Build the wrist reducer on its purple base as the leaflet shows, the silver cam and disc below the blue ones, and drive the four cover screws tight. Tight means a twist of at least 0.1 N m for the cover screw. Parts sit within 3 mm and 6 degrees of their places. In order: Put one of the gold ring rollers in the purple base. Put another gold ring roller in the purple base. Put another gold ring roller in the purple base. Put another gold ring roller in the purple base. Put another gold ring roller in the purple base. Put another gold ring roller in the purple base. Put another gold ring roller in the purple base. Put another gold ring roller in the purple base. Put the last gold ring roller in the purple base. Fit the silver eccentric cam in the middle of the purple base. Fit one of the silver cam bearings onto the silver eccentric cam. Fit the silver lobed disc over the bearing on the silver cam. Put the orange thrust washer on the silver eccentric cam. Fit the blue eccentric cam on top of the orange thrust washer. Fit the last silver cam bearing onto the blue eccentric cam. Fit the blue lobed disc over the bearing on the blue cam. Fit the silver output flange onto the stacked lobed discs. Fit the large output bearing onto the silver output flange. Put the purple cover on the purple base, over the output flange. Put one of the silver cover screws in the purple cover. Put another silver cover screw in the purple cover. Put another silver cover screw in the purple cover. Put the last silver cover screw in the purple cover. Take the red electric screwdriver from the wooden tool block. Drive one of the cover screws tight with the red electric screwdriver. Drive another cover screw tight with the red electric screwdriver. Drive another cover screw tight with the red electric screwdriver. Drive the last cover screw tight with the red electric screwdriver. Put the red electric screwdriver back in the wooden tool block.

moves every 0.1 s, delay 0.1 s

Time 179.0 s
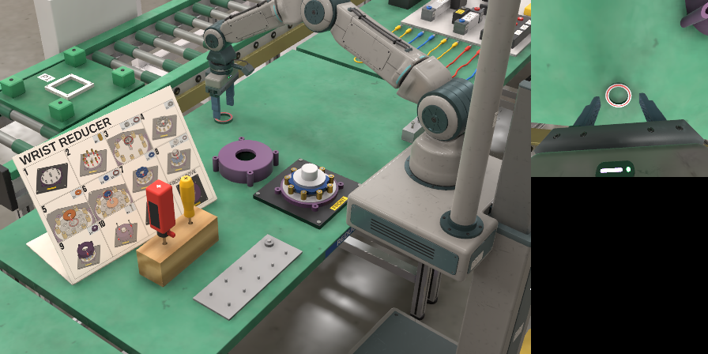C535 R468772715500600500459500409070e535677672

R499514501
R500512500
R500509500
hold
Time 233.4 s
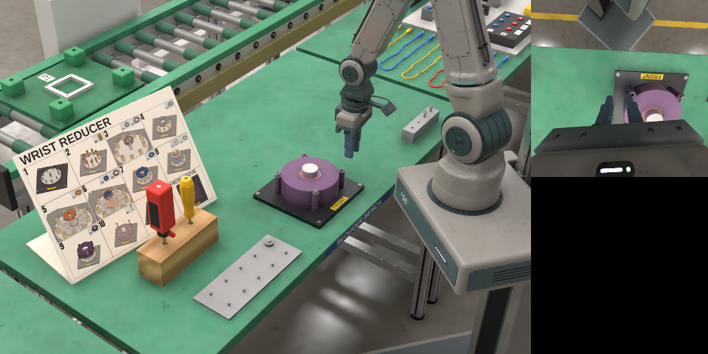C535 R554755639500600499451499413023e587619614

R536500542500502500500e519502519
R536500542501502500500e517503518
R535501542501502500500e515504519
R535502542500503500500e515506520
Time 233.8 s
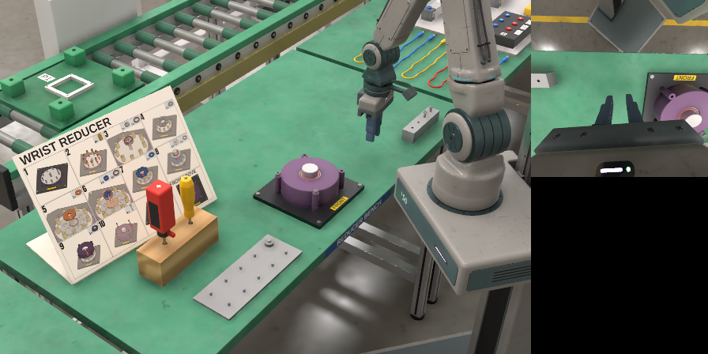C535 R568755657499600500449499414023e594620621

R535502543500503499500e515508521
R535503543
R535503543501502500500
R536504542501502500500
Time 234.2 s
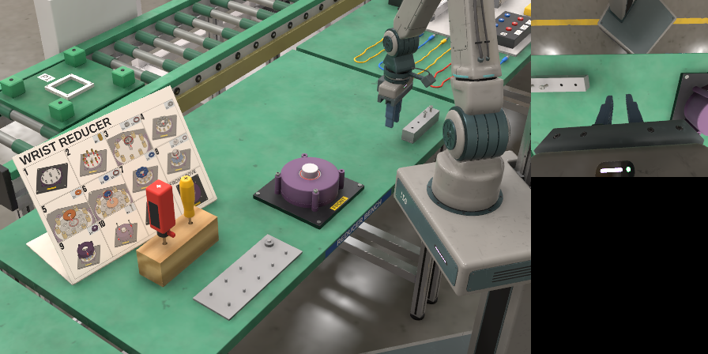C535 R583756675500600499446499416023e601623630

R536504542500503500500
R535506542
R534507542500502500500
R533508540501502500500
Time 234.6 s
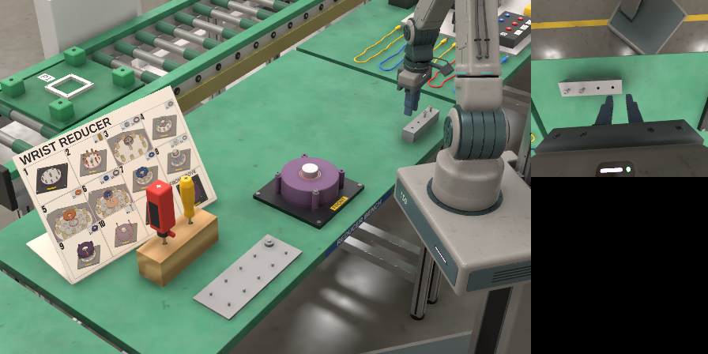C535 R598758692499600499444499417023e608628640

R530509537501502500500
R523510527501502499500
R514510517
R505506507
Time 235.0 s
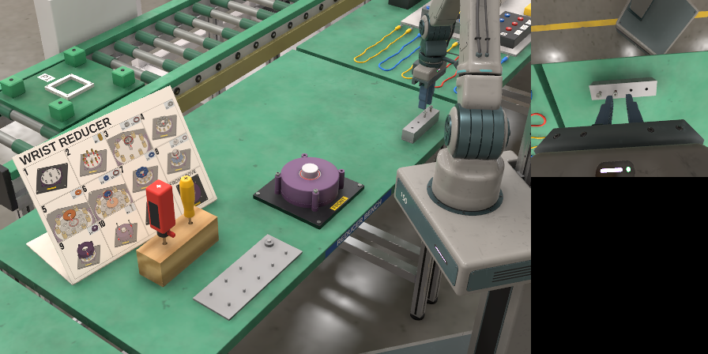C535 R609762706500600500441500419023e614635650

R501502502500500500500
R500500500
hold
hold
hold
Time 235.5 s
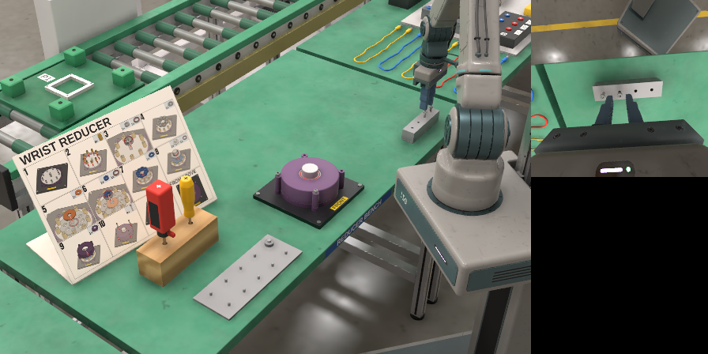C535 R609763707500600500441500419023e614636652

R500502500
R500506500
R500511499
R500514499
R500512499
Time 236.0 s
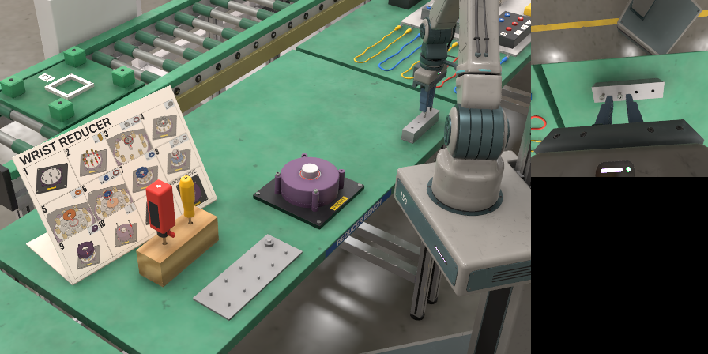C535 R609765707500600500441500419023e614638653

R500509500
hold
hold
hold
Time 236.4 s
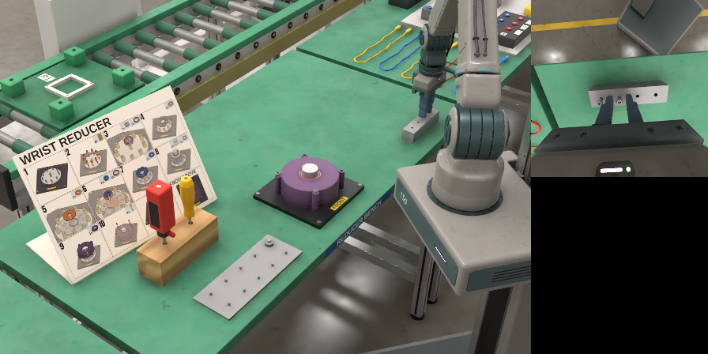C535 R609769707500600500441500419023e614640655

R500500500500500500477
hold
hold
hold
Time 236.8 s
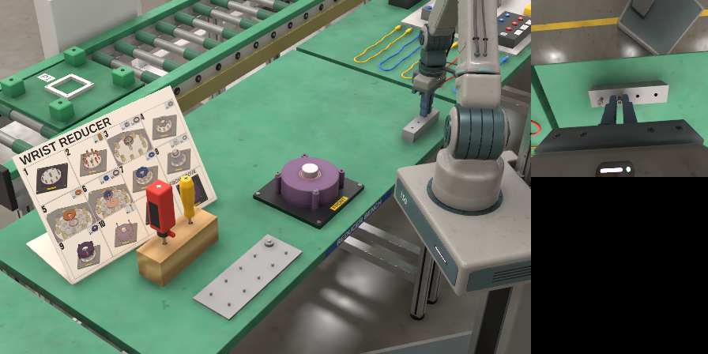C535 R609769707500600500441500419010e614640655

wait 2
R500496500
R500491500
R500484500
R500479500
R500477500
